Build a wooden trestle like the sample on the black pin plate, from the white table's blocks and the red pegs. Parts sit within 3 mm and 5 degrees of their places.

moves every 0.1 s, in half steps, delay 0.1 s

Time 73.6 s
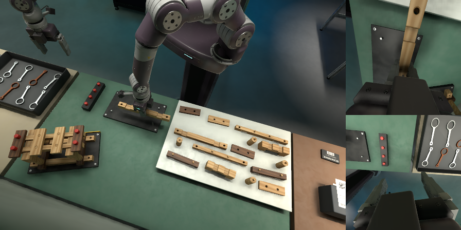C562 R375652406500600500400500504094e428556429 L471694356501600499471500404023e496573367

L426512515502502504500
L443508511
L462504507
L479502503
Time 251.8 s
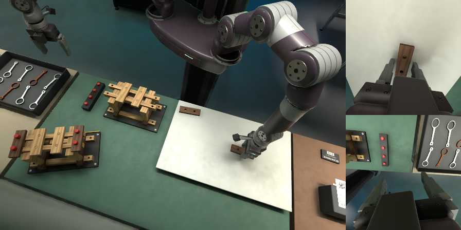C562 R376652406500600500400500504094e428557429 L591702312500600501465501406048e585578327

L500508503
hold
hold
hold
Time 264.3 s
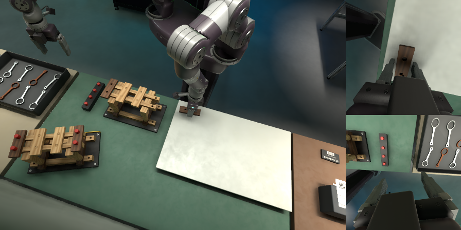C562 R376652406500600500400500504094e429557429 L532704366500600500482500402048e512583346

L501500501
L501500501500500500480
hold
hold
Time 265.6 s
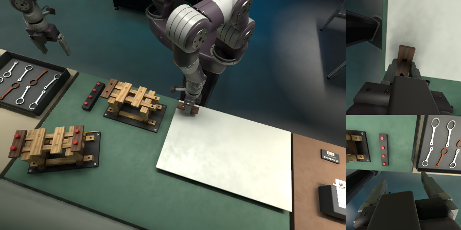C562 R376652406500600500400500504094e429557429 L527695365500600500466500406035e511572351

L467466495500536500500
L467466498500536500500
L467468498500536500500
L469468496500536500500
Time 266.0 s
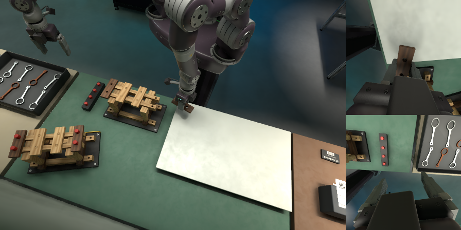C562 R376652406500600500400500504094e429557429 L520687364500600499442499419035e510562358

L469466496500536500500
L469466496500536500500
L469466496501536499500
L469468496503534500500
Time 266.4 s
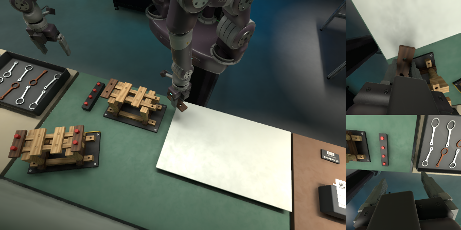C562 R376652406500600500400500504094e429557429 L512680363500600499422499438035e511554363

L469468496501534501500
L469472496500536500500
L469476496500536500500
L469484496500536500500e499490510
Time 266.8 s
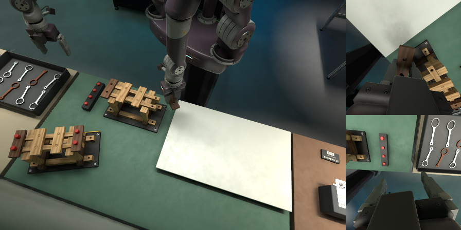C562 R376652406500600500400500504094e429557429 L505674362500600500408500461035e514548367

L469490496499536501500e499496507
L469494496499536501500e493500505
L470498498500536500500e487504502
L469502496501534501500e484508500
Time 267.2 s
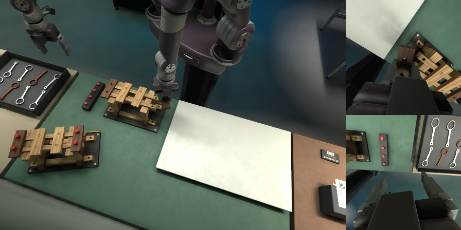C562 R375652406500600500400500504094e429557430 L499671361500600499401500484035e513546369

L470504498501534501500e486510498
L473504497500532500500e484510500
L476504497500530500500e486510501
L480504498500524500500e487510499
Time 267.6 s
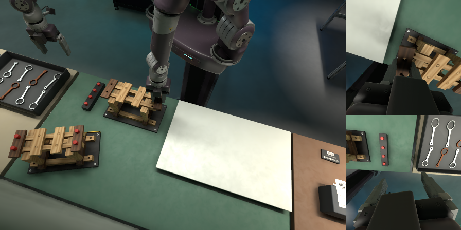C562 R375652406500600500400500504094e429557430 L491672361500600500401500511035e509549369

L486504498500518500500e490508499
L491502498500512500500e493506499
L496500499500508500500e496504499
Le499502499
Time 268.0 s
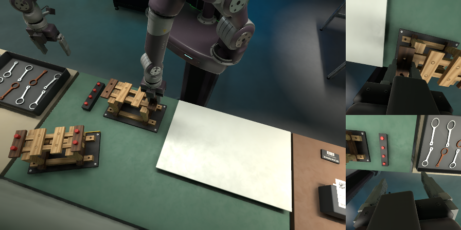C562 R375652406500600500400500504094e429557430 L487673360501600500404501528035e507550369

hold
hold
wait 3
L503506500
L503512500
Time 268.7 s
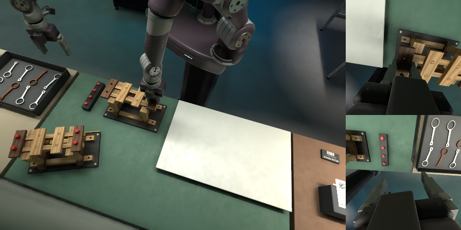C562 R375652406500600500400500504094e429557430 L486673360501600500404501530035e507550369

L500512500499500501500
L501510501
L504506501
hold
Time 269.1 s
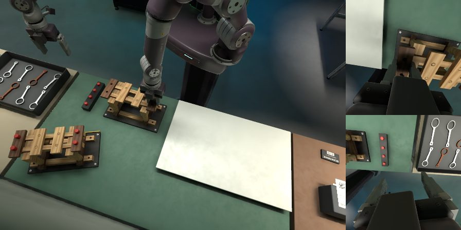C562 R375652406500600500400500504094e429557430 L486676360500600500404501530035e505553369

hold
hold
hold
R508506499 L503500500500502500514
R516518500 L503498500500502500513
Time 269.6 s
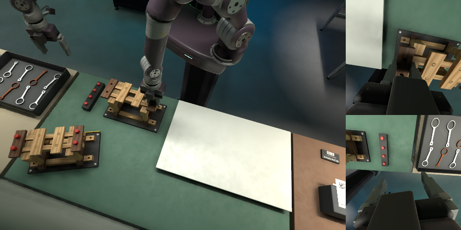C562 R375652406500600500400500504094e429557430 L486676360500600500404500529035e505553369

R527534500 L504488498500500500500
R535550499 L508476497
R545568500 L522462490
R552576501499500501460 L537456482
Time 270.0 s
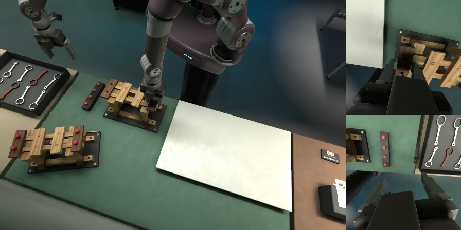C562 R380660406500600500400500504094e429558428 L487674360500600500405500530048e507551369

R557580499499500501460 L560464468
R557580499500500500460 L581474457
R554580499500500500470 L592478450
R551578500 L593480449
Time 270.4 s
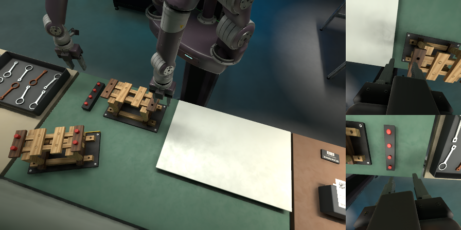C562 R391678406500600500400500504049e428564425 L498666353500600500405500530048e518543366

R547574501 L595484450499500499500
R540564500 L595488453
R533552502 L589492456
R526540501 L580496458
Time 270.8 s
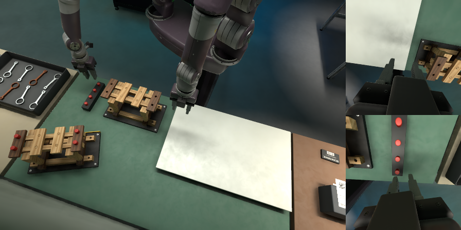C562 R401694406500600500400500504028e426574421 L518663343499600501405499530048e532539359

R516526500 L567500466
R510514501 L552502474500500497500
L536502484
R503500500 L522502490
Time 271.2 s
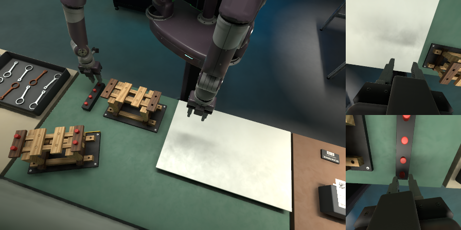C562 R404701406500600500400500504028e426578419 L532663336499600501405499530048e541539354

R501498501 L511500496
hold
hold
hold
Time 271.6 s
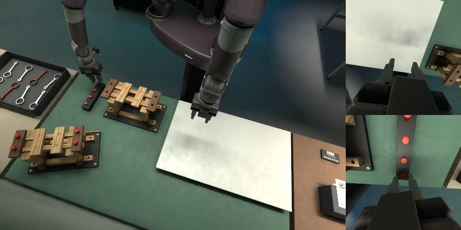C562 R405701406500600500400500504028e426578419 L534663335500600501405500530048e542539353

hold
hold
L501500501
hold
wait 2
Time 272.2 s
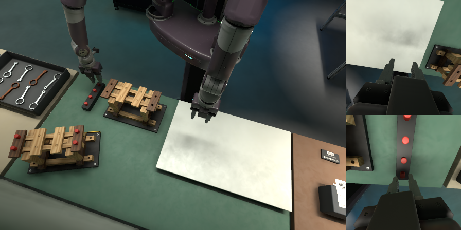C562 R405701406500600500400500504028e426578419 L534663335500600501405500530048e542539353

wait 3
R502508494
R504518490500498500500
R504524493
R503524500
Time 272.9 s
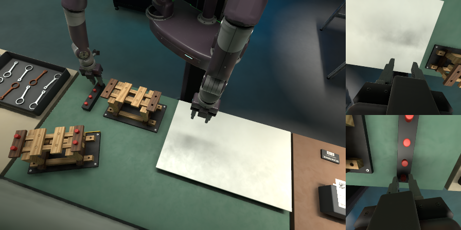C562 R405704404500600500400500503028e426580418 L534663335500600501405500530048e542539353

R503518503
R501508501
R501502501
hold
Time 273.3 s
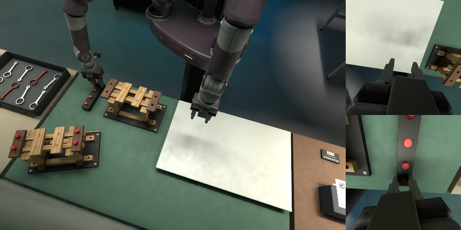C562 R405707404500600500400500503028e425584417 L534663335500600501405500530048e542539353

R501498501500500500495
hold
R501498501500500500495
hold
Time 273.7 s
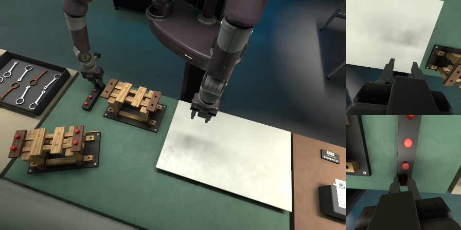C562 R405707404500600500400500503019e425584417 L534663335500600501405500530048e542539353

R501498501500500500495
hold
R501498501500500500495
hold
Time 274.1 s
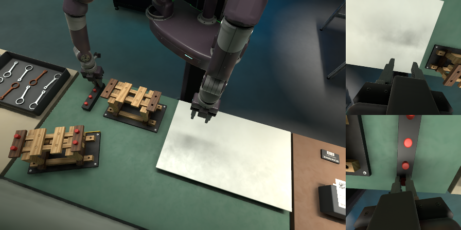C562 R405707404500600500400500503015e425584417 L534663335500600501405500530048e542539353

hold
R501488501
R501476501
R501464501
R501456501
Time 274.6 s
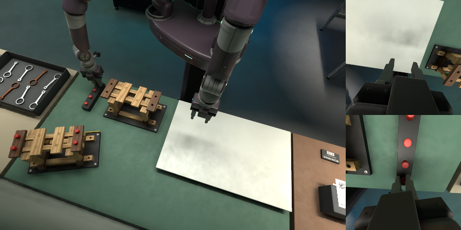C562 R405705405500600500400500503015e425582417 L534663335500600501405500530048e542539353

R505452497
R510456495500500500500
R508472497
hold
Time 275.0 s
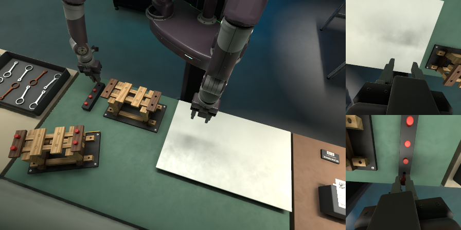C562 R406695404500600500400500503015e428574418 L534663335500600501405500530048e542539353

R501498501
hold
R501498501
R507490498
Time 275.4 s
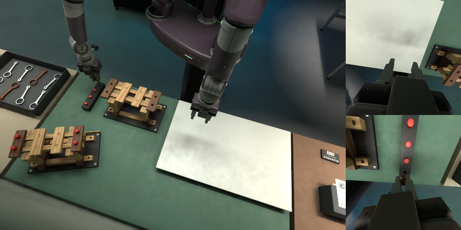C562 R406694404500600500400500503015e429573418 L534663335500600501405500530048e542539353

R515478492
R529460483
R540444476
R549430469
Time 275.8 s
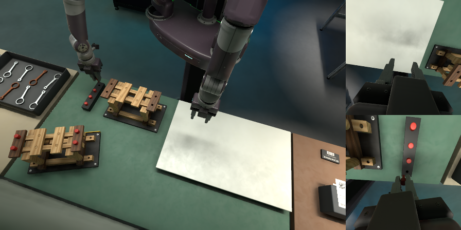C562 R409690402500600500400500503015e432568417 L534663335500600501405500530048e542539353

R555422465
R557420465
R559420464e556436494 Le501500501
R564430461
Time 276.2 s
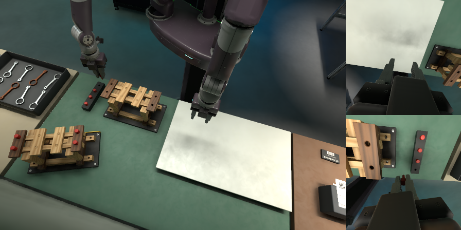C562 R420674395499600500400499503015e444554416 L534663335500600501405500530048e542539353

R571442456
R579462450
R586480445
R587490444
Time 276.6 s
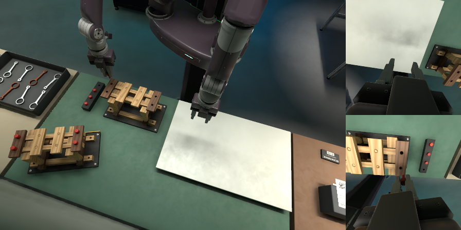C562 R435662385499600501400499503015e457545413 L534663335500600501405500530048e542539353

R588494442
R590496443
R589498445
R589502445
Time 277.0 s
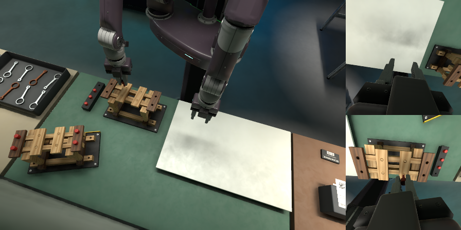C562 R454660373499600501400499503015e469544407 L534663334500600501405500530048e542539353

R589506445
R582510450
R572510454
R559510464
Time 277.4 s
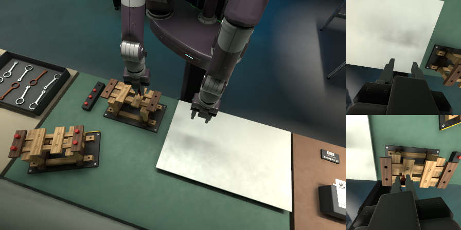C562 R471661362499600501400499503015e479548400 L535663334500600501405500530048e542539353

R545510473
R530508484
R516504490
R507500498
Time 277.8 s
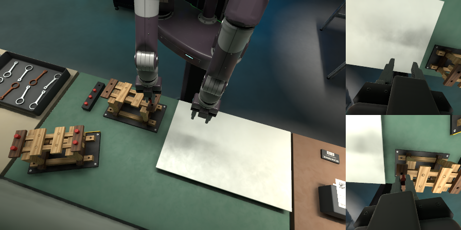C562 R483664355499600501400499503015e485551396 L535663334500600501405500530048e542539353

hold
R500498503
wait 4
R497500503
hold
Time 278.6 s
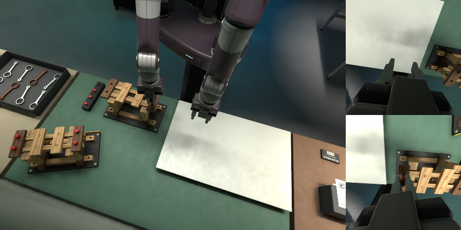C562 R484664354500600500400500503015e486551396 L535663334500600501405500530048e542539353

hold
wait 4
R500504506
R501512508
R501516508
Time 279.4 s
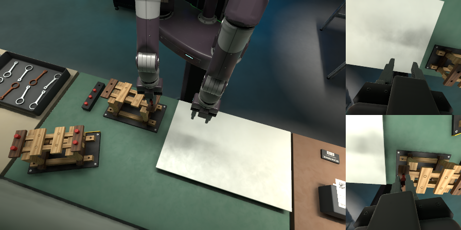C562 R484665354500600500400500503015e485552395 L535663334500600501405500530048e542539353

R500518506
R500516503
R500514503
R500512503
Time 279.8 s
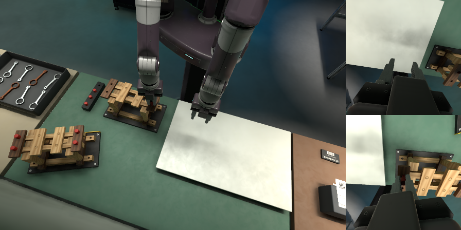C562 R484669355500600501400500503015e485554394 L535663334500600501405500530048e542539353

R500512503
R500512503
R500512503
hold
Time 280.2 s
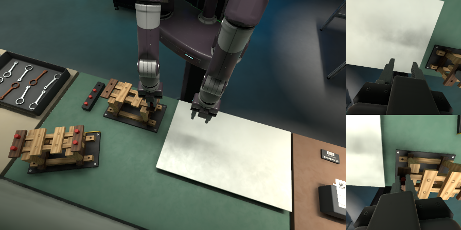C562 R484672355500600501400500503015e485556392 L535663334500600501405500530048e542539353

hold
hold
hold
hold
R499498504499500499515
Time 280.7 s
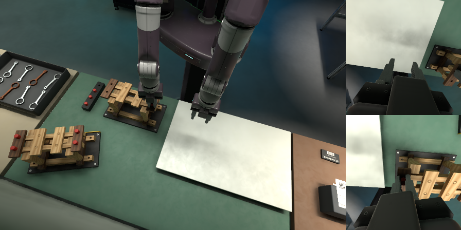C562 R484673355500600500400500503015e485557392 L535663334500600501405500530048e542539353

R499500504499500499513
hold
R500498503
R499492501
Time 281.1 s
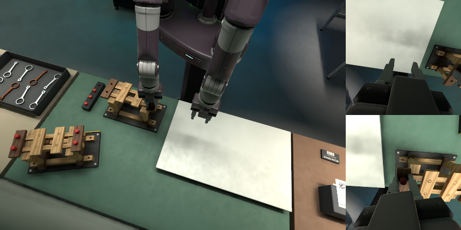C562 R484673355500600500400500503028e485557392 L535663334500600501405500530048e542539353

R499482501
R490470505
R476460509
R454466513
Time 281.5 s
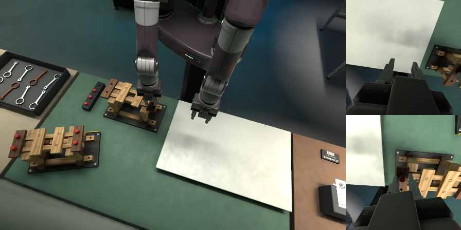C562 R482669355500600500400500503028e485554394 L535663334500600501405500530048e542539353

R429482517
R409494521
R401498525
R399500523
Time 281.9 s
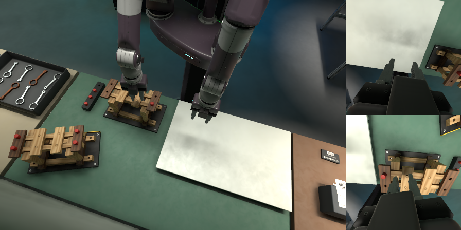C562 R466665358501600500400501503028e476551397 L535663334500600501405500530048e542539353

R399500523
R400498526
R398498525
R399502523
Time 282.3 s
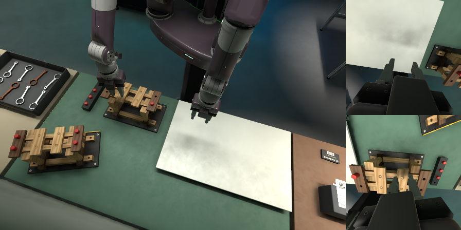C562 R444665363501600500400501503028e463552401 L535663334500600501405500530048e542539353

R399504523
R399510523
R402518523
R412538521
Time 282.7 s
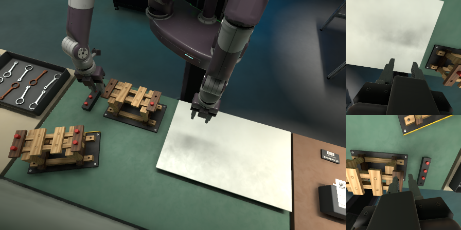C562 R422667367502600500400502503028e451557404 L534663334500600501405500530048e542539353

R427562516
R440578514
R446584513
R451582513
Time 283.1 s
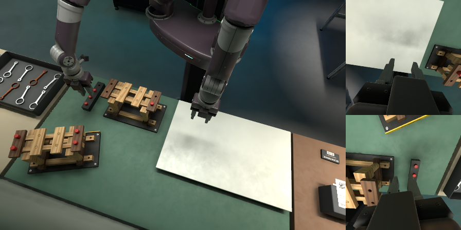C562 R407681370502600500400502503028e439569404 L534663334500600501405500530048e542539353

R455576511
R462566509
R471552509
R482538505
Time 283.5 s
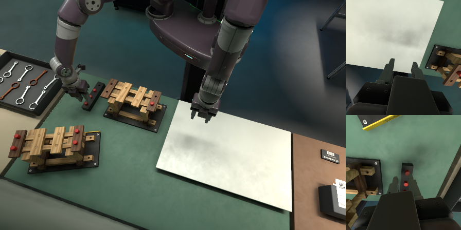C562 R398696372502600500400502503028e432586404 L534663335500600501405500530048e542539353

R489522504500502503500
R493510502
R499504501
hold
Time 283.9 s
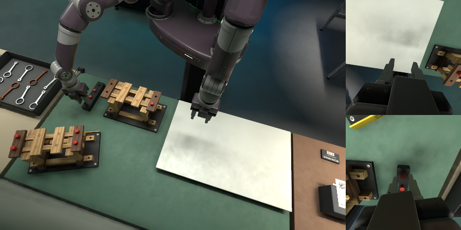C562 R395701373501600500400501504028e430592404 L534663335500600501405500530048e542539353

hold
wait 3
R503498500
hold
hold
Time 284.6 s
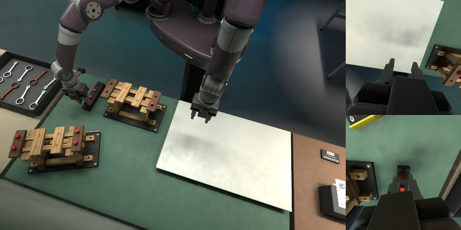C562 R395701372500600500400500504028e430592404 L534663335500600501405500530048e542539353

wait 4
R501506501
R501516501499500499500
R501522501
R501524501
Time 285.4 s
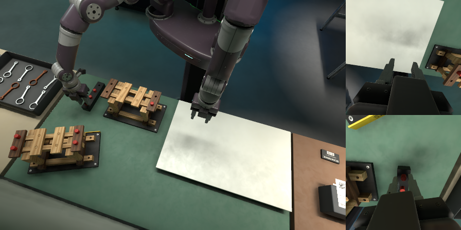C562 R395703372501600500400501504028e430594404 L534663335500600501405500530048e542539353

R501518501
R501510501
hold
hold
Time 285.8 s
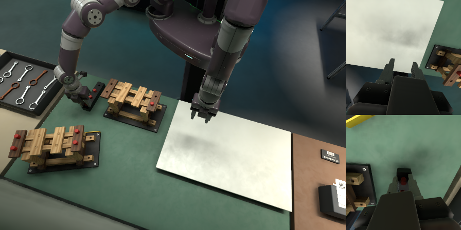C562 R395707372501600500400501504028e429598404 L534663335500600501405500530048e542539353

R503500503500500500495
hold
R501498501500500500495
hold
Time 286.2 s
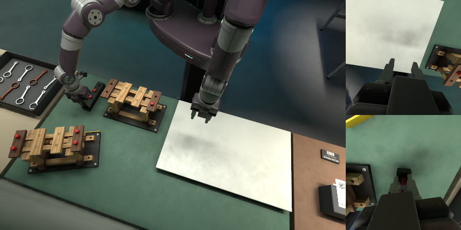C562 R395707372501600500400501504023e429598404 L534663335500600501405500530048e542539353

R501498501500500500495
hold
R500500503500500500495
hold
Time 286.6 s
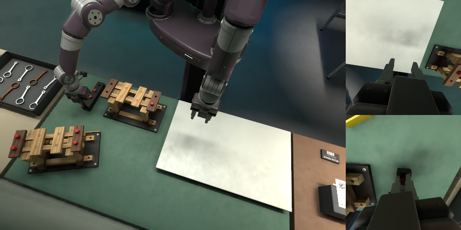C562 R395707372501600500400501504015e429598404 L534663335500600501405500530048e542539353

R501498501
R501488501
R501476501
R501464501
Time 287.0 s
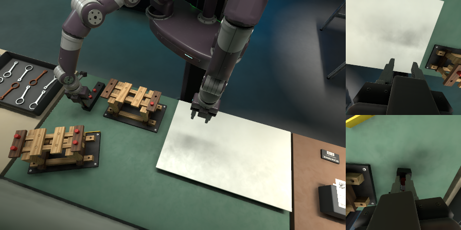C562 R395706372501600500400501504015e429598404 L534663335500600501405500530048e542539353

R501456501
R503456503
R509458502
R525440498
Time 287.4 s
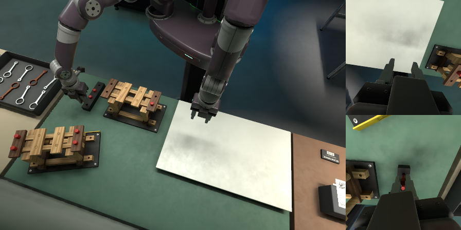C562 R395698372501600500400501504015e430590404 L534663335500600501405500530048e542539353

R545420497501498501500
R559414499
R566416497500500500500
R571420496
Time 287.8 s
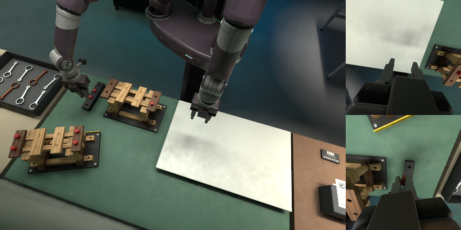C562 R404683372499600500400499503015e436574404 L534663335500600501405500530048e542539353

R569422497
R569434497
R569448497
R562472499
